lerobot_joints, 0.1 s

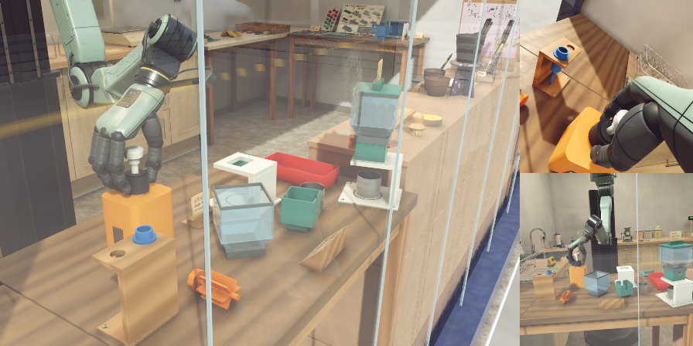R joints 23 15 104 -39 -110 67, 485 -301 146, 0 0 -100, -29 -96 0, 40, tips 19 23 149, 27 82 150, 5 82 150, -16 79 146. Torso joints 821. Camera 1003 -984 490, -35 86 -37, 92 38 1
{"j1.pos": 22.9, "j2.pos": 14.9, "j3.pos": 104.3, "j4.pos": -39.4, "j5.pos": -109.5, "j6.pos": 67.3, "grip.pos": 35, "thumb_x.pos": 19.4, "thumb_y.pos": 23.0, "thumb_z.pos": 148.5, "index_x.pos": 27.1, "index_y.pos": 82.3, "index_z.pos": 149.9, "middle_x.pos": 4.8, "middle_y.pos": 81.7, "middle_z.pos": 149.9, "ring_x.pos": -15.9, "ring_y.pos": 78.6, "ring_z.pos": 145.5, "t1.pos": 821.0}

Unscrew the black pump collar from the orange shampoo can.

{"j1.pos": 22.9, "j2.pos": 14.9, "j3.pos": 104.3, "j4.pos": -39.3, "j5.pos": -109.5, "j6.pos": 67.3, "grip.pos": 18, "thumb_x.pos": 22.4, "thumb_y.pos": 55.0, "thumb_z.pos": 140.5, "index_x.pos": 27.1, "index_y.pos": 66.3, "index_z.pos": 145.9, "middle_x.pos": 5.8, "middle_y.pos": 72.7, "middle_z.pos": 146.9, "ring_x.pos": -15.9, "ring_y.pos": 78.1, "ring_z.pos": 145.5, "t1.pos": 821.0}
